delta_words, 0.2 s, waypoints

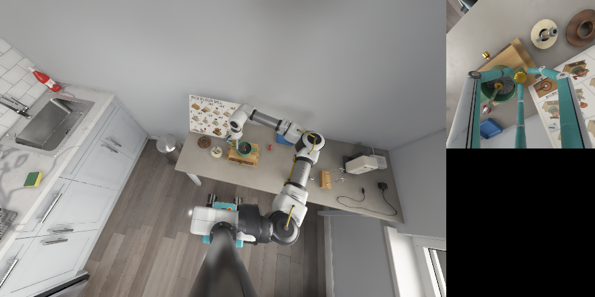R 71 933 449, 0 100 0, -20 0 98, 37, tips 0 -25 200, 21 12 200, -22 13 200. Base. Camera 1075, 0 91 41, 100 0 0

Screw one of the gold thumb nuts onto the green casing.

R down 1 ccw 30 close 28t500509500i494496500m506496500 B500500500
